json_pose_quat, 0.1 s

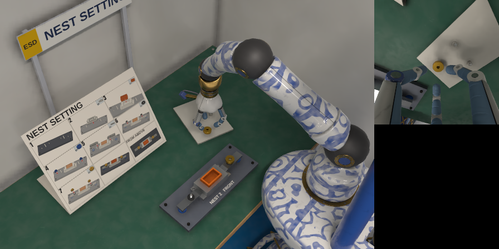R 530 -7 67, 1 0 -100, -2 -100 0, 44, tips 0 -30 146, 26 15 146, -26 15 146. Base. Camera -119 784 1214, 45 -48 -75, -73 -68 0
{"arm": {"position": [0.530, -0.007, 0.067], "rotation": [0.001, 1.000, -0.010, 0.003], "gripper": 0.044, "thumb": [0.000, -0.030, 0.146], "index": [0.026, 0.015, 0.146], "middle": [-0.026, 0.015, 0.146]}, "base": [0.000, 0.000, 0.000]}

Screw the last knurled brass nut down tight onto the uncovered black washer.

{"arm": {"position": [0.530, -0.007, 0.065]}}
